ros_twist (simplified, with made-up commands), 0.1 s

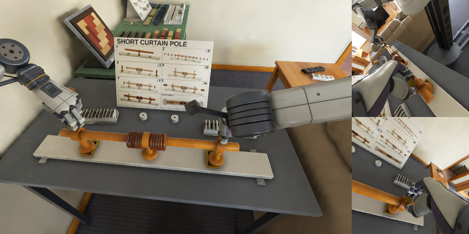R 450 -100 153, 0 1 -100, 98 -19 0, 17, tips 12 30 124, 24 62 126, 6 63 125, -10 42 56, -22 42 51. L 450 367 154, 1 0 -100, 31 95 0, 18, tips 15 -30 124, 23 -64 126, 6 -63 125, -10 -41 57, -22 -41 52. Base. Camera 130 8 559, 69 7 -72, 10 -100 0

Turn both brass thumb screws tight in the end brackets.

right_twist: {linear: {x: 0.003, y: -0.003, z: -0.008}, angular: {x: -0.08, y: 0.02, z: -1.51}}
right_gripper: {position: 0.002}
right_thumb: {thumb_x: -0.018, thumb_y: -0.042, thumb_z: 0.011}
right_index: {index_x: 0.005, index_y: 0.029, index_z: 0.001}
right_middle: {middle_x: 0.000, middle_y: 0.000, middle_z: 0.000}
right_ring: {ring_x: 0.000, ring_y: 0.000, ring_z: 0.000}
right_little: {little_x: 0.000, little_y: 0.000, little_z: 0.000}
left_twist: {linear: {x: 0.003, y: -0.008, z: 0.000}, angular: {x: -0.03, y: 0.00, z: -1.59}}
left_gripper: {position: 0.003}
left_thumb: {thumb_x: 0.000, thumb_y: 0.017, thumb_z: 0.005}
left_index: {index_x: 0.006, index_y: -0.017, index_z: 0.002}
left_middle: {middle_x: 0.000, middle_y: -0.018, middle_z: 0.002}
left_ring: {ring_x: -0.001, ring_y: 0.009, ring_z: 0.009}
left_little: {little_x: 0.000, little_y: 0.000, little_z: 0.000}
cmd_vel: {linear: {x: 0.000, y: 0.000}, angular: {z: 0.00}}
